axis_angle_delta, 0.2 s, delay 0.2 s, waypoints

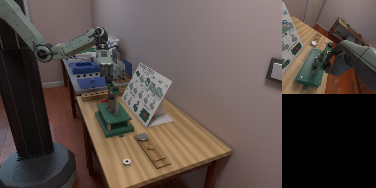R 379 519 1012, 0 0 -100, 99 -12 0, 11, tips 12 34 149, 28 75 150, 8 54 83, -14 50 75. Base. Camera 1431 277 1397, -84 36 -40, 38 93 3

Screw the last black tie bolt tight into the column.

position: -0.1 0.0 0.0; rotation: 0.95 -0.06 -0.30 0.3; gripper: 1.3; thumb: 0.8 -0.3 -0.1; index: -0.7 0.4 0.0; middle: 0.0 0.0 -0.1; ring: 0.0 0.0 -0.1
base: 0.0 0.0 0.1
